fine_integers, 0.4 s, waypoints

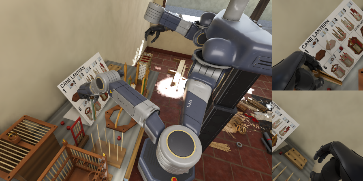R 408 -361 336, 36 7 -93, 91 19 36, 30, tips 15 24 124, 24 70 125, 6 69 125, -10 40 66, -21 39 60. L 520 283 243, 11 -5 -99, -94 31 -12, 13, tips 15 -33 124, 24 -63 125, 6 -58 125, -10 -43 56, -22 -42 51. Base. Camera 209 693 735, 18 -74 -65, -95 -31 9
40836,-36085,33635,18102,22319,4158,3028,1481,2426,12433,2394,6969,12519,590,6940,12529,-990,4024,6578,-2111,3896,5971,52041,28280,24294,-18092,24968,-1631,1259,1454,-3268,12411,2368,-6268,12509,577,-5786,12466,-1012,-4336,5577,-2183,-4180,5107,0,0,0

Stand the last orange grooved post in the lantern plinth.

40898,-36113,33611,18107,22321,4160,3017,1448,2409,12435,2392,7037,12517,579,6910,12506,-994,4030,6533,-2084,3888,5976,51097,19564,24217,-11211,29239,-1158,3,1547,-4325,12115,2294,-5780,12427,564,-5356,12316,-1025,-4365,5550,-2144,-4178,5111,2,-16,0
